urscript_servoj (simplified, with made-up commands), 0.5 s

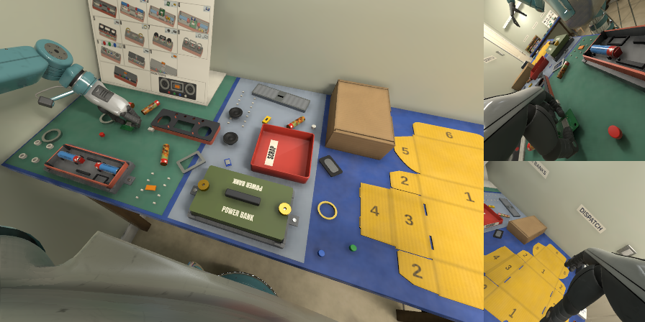R joints -7 75 76 125 95 -112 22, 314 -453 313, 0 0 -100, 100 0 0, 96, tips 15 -12 123, 21 106 124, 4 106 125. L joints 87 72 -98 64 135 -74 -114, 463 485 6, 13 0 -99, -2 100 -1, 13, tips 17 -27 106, 17 -67 107, 6 -43 74. Torso joints 250. Base. Head 18 57. Camera 158 22 468, 52 17 -84, 31 -95 0
right: servoj([-0.1286, 1.3054, 1.3246, 2.1866, 1.6531, -1.9503, 0.3889])
right: rq_move(0)
right: set_thumb([0.015, -0.012, 0.123])
right: set_index([0.021, 0.106, 0.124])
right: set_middle([0.004, 0.106, 0.125])
left: servoj([1.5128, 1.2607, -1.7047, 1.1097, 2.3637, -1.2862, -1.9866])
left: rq_move(221)
left: set_thumb([0.017, -0.027, 0.106])
left: set_index([0.017, -0.067, 0.107])
left: set_middle([0.006, -0.043, 0.074])
set_torso([0.250])
set_base([0.000, 0.000, 0.0000])
set_head([0.3155, 0.9945])

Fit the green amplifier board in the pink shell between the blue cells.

left: rq_move(241)
left: set_thumb([0.018, -0.032, 0.106])
left: set_index([0.018, -0.060, 0.107])
set_base([0.000, 0.000, -0.0001])
